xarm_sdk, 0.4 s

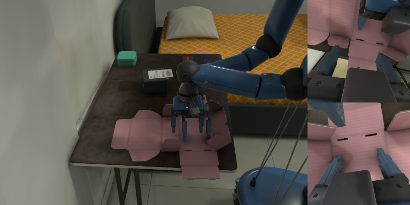R 499 -21 20, 9 58 -81, 99 -15 0, 80. L 548 23 107, 0 1 -100, -99 16 0, 84. Camera 763 884 828, -10 -82 -57, -99 15 -4
right.set_servo_cartesian([498.8, -21.4, 20.4, 179.9, -35.7, 81.1])
right.set_gripper_position(719)
left.set_servo_cartesian([547.9, 23.0, 107.2, -180.0, 0.5, -99.4])
left.set_gripper_position(762)

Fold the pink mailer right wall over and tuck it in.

right.set_servo_cartesian([496.8, -20.4, 5.3, 180.3, -35.0, 80.3])
right.set_gripper_position(720)
left.set_servo_cartesian([599.4, 18.3, 66.2, -180.0, 0.5, -99.4])
